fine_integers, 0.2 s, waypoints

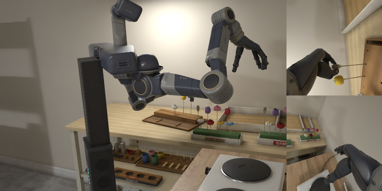R 486 -293 495, 1 1 -100, 100 -8 1, 96, tips 15 -12 123, 21 106 124, 4 106 125, -13 107 122, -28 104 102. L 607 500 175, 5 77 -64, -99 -2 -10, 3, tips 15 -34 125, 16 -60 125, 6 -44 64, -10 -41 57, -21 -41 52. Base. Camera -286 -1393 743, 27 93 -25, 95 -30 -7
48637,-29329,49450,-23119,-21255,-194,9600,1497,-1203,12307,2111,10564,12424,396,10632,12533,-1254,10668,12163,-2813,10436,10223,60652,50024,17472,-17322,16152,7106,343,1458,-3370,12463,1587,-6045,12514,628,-4380,6375,-954,-4082,5688,-2145,-4075,5166,0,0,0

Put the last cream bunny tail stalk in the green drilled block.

48603,-29337,49460,-23126,-21262,-199,9600,1492,-1200,12307,2112,10562,12425,393,10631,12533,-1256,10666,12164,-2814,10435,10224,60018,49920,18718,-17293,15808,6759,0,1591,-4640,12084,1749,-4957,12123,626,-4479,6260,-1054,-4177,5599,-2117,-4098,5166,1,-5,-3
